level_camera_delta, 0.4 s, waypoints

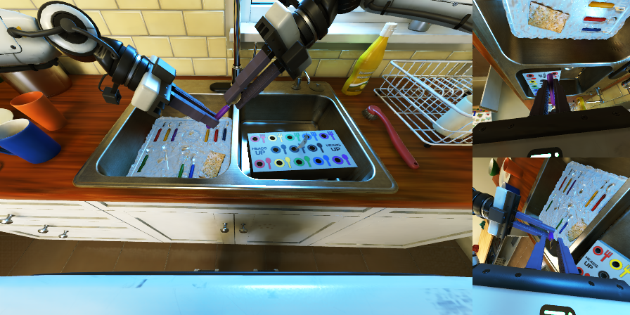R -3 206 332, -69 71 -13, 63 68 38, 26. L -61 257 322, 69 71 13, -18 0 98, 12. Base. Head 0 52. Camera 489, 0 79 61, 100 0 0

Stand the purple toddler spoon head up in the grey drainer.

R500500500500500500474 L500500500500500500488 B500500500
